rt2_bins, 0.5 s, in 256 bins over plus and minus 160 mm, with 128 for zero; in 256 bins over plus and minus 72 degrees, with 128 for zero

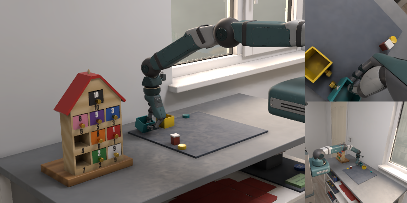R 740 151 42, 60 3 -80, -80 -4 -60, 2, tips 15 36 124, 21 54 126, 4 54 125. Base. Camera -755 1270 638, 77 -58 -26, -61 -79 -3

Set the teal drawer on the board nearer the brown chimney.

0 128 128 167 128 128 128 255 128 128 128 128 128 128 128 128 128 128 128 128
